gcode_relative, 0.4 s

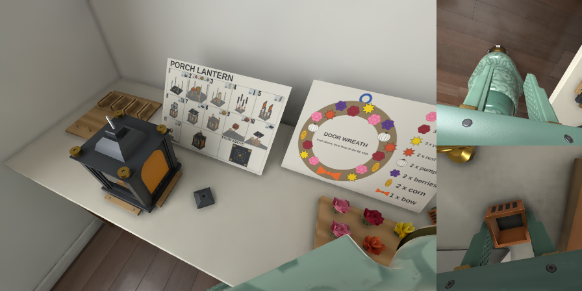R 91 -702 19, 0 0 -100, -84 55 0, 41. L 299 369 198, 0 -1 -100, 77 -63 0, 40. Base. Head -20 51. Camera 148 -27 580, 59 -22 -78, -35 -94 0

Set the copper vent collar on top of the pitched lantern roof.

T1 G91 G1 X1.8 Y1.4 Z43.6 A0.0 B0.0 C0.0 S29.1
